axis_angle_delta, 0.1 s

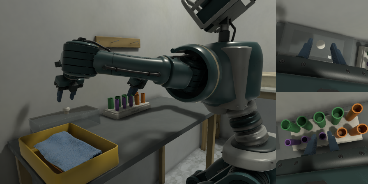R 541 -5 116, 58 0 -82, 3 -100 1, 30. L 581 376 157, 57 1 -82, 1 -100 0, 50. Base. Camera -237 741 345, 68 -70 -20, -72 -69 -2

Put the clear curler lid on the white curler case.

right position: -1.3 -0.3 1.5; rotation: -0.38 0.62 -0.69 0.1
left position: 0.0 0.0 0.0
base: 0.0 0.0 0.0
